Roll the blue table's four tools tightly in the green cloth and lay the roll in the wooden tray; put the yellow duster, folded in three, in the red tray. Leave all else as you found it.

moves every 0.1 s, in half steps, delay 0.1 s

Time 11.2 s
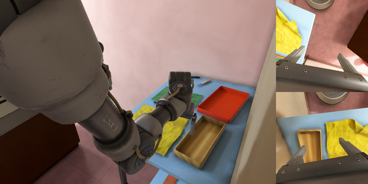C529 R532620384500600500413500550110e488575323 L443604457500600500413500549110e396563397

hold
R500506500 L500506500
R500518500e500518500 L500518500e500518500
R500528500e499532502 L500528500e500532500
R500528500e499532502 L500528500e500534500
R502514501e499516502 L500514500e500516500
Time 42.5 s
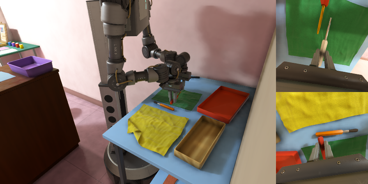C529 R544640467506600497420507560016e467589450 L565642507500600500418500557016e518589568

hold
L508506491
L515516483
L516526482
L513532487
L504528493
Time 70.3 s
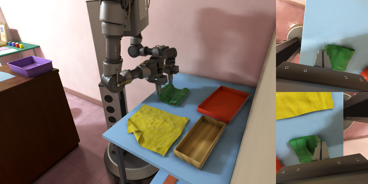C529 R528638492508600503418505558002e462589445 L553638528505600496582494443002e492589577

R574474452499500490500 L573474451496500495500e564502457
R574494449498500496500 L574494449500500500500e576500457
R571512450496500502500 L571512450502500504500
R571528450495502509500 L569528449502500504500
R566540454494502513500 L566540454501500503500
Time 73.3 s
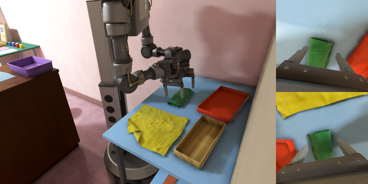C529 R549639480512599492419515557096e478589442 L574640510511599492581486443096e517589570

hold
hold
R497514501 L497512501
R496528500 L497526501
R497536498501498503500 L497536501500498500500
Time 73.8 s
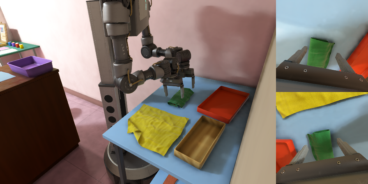C529 R549641480512599492419515557096e479589440 L574642510511599492581486443096e518589571

R500536500 L497536501
R500532500 L497534501
R498526499500500500466 L499528502500500500466
R498516499 L500514500
R500506500500500500460 L500506500500500500460
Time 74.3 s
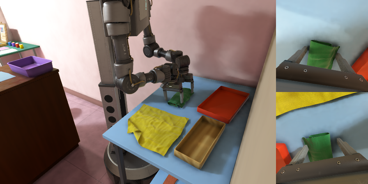C529 R549650480511599492418514556086e480589439 L573650511511599492582486444093e522589575

R500502500500500500461 L500504500500500500460
R499504502500500500460 L500504500500500500460
R500506500500500500490 L500504500500500500490
R500504500500500500490 L499504502500500500490
R499506497500500500490 L500504500500500500490
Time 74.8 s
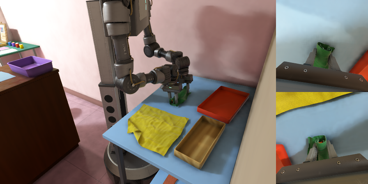C529 R549650480511599492418514556026e481589439 L573651510511599492582486444032e522589575

R499506497500500500490 L500502500500500500490
R501500498500500500461 L500502500500500500490
R500502500 L503502499500500500490
L504502498498500499490
L504502498498500499490
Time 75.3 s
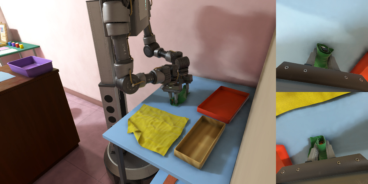C529 R549651480512599492420514558022e481589438 L573651511511599493581487444033e522589575

L504500498498500499490
L507500497498500499490
L507500497498500499490
L507500497498498499490
hold
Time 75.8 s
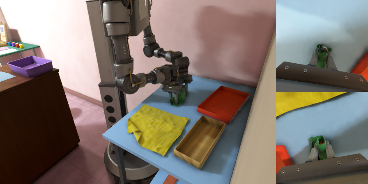C529 R549650480512599492420514559022e481589438 L573651511511599492581487443023e522589575

hold
R496484502 L507480497
R498464499 L509458494
R506446494 L517442487
R515442488 L524438480
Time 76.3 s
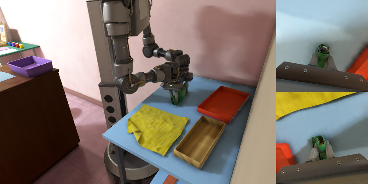C529 R550644479512599492419514557020e479589441 L574645510511599492581486442022e519589572

R525450478 L533446473
R530466474 L535462470501496498500
R519482484 L526480481
R508492495 L512490491
hold
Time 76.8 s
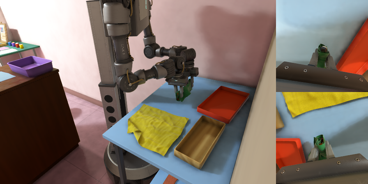C529 R556636474511599492419514557020e479590446 L580637505511599492581487443022e522588564

R496498502
hold
hold
hold
hold
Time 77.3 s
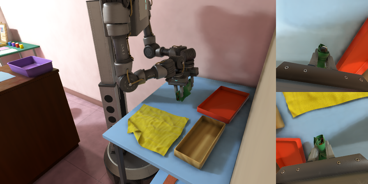C529 R556636474512599492419514557020e480590446 L580637505511599492581486443022e522588564

hold
hold
B500500497
B500500494
B500500492
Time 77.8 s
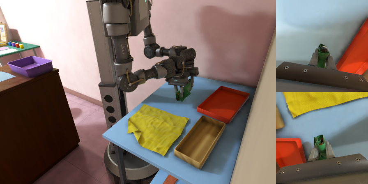C529 R555636474512599492419514557020e479590446 L579637504511599492580486442022e522588563

B500500490
B500500488
B500500486
B500500484
B500500483
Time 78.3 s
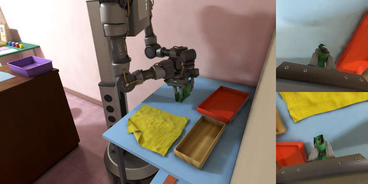C529 R553636470511599492422514561020e476590446 L579637500511599491578486438022e524588561

B500500483
B500500483
B500500483
B500500484
B500500485
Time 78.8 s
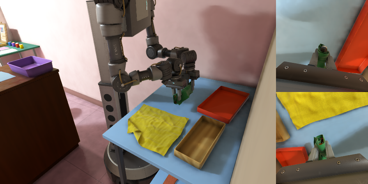C529 R550636465511599491426514566020e471590446 L577637493510599491574486434022e527588558

B500500486
B500500488
B500500490
B500500492
B500500495
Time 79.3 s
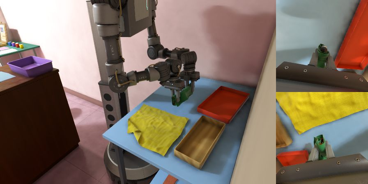C529 R548636462510599490429514569020e468590446 L576637489510599490571486431022e528588556

hold
B500500499
B500500497
B500500495
B500500492
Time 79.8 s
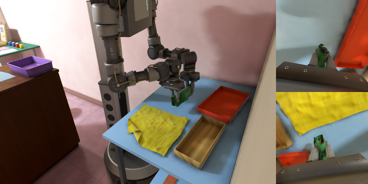C529 R547636461510599490429514569020e468590446 L576637488510599490570486430022e528588555

B500500489
B500500487
B500500486
B500500485
B501500484
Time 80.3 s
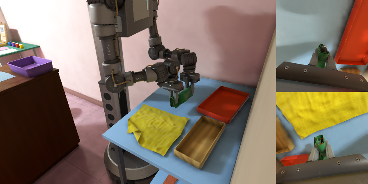C529 R544636458510599490433514572020e465590447 L574637483509599490567486427022e530588553

B501500483
B500500483
B499500483
B500500484
B500500485
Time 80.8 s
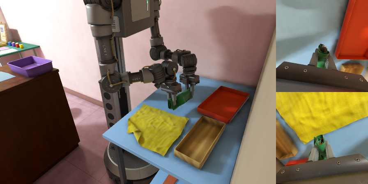C529 R540636453509599489438514577020e459590448 L571637476509599489562486423022e532588549

B500500487
B500500489
B500500492
B500500494
B500500496
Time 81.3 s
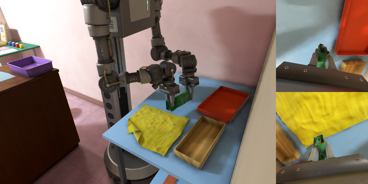C529 R538636451509599489441514579020e457590448 L570637473508599489559486420022e533588547

hold
B500500498
B500500496
B500500493
B500500491
